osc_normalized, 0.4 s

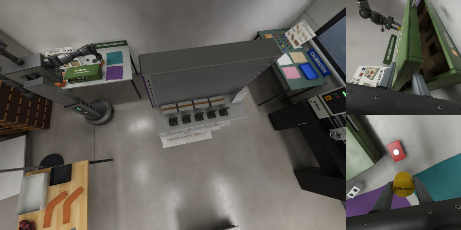R 472 -566 85, -3 -7 -100, 91 -41 0, 43. L 336 13 110, 35 -92 -18, -25 9 -96, 33. Base. Camera -1293 -1093 1708, 27 -15 -95, -36 -93 4

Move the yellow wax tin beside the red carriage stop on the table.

[-0.308, 0.059, -0.067, 0.003, -0.002, 0.344, 0.29, 0.000, 0.000, 0.000, 0.000, 0.000, 0.000, 0.41, 0.000, 0.000, 0.000]
